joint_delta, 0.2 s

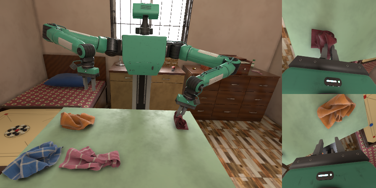R joints 121 62 -122 121 -80 79 -106, 483 -311 985, 0 0 -100, -34 -94 0, 41. L joints 77 55 -91 111 88 -68 50, 529 215 849, 0 -27 -96, -7 -96 27, 11. Torso joints 605. Base. Camera 1306 -35 1320, -92 2 -40, 0 100 4

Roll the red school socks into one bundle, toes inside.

L462545529481577561406495 B500500500
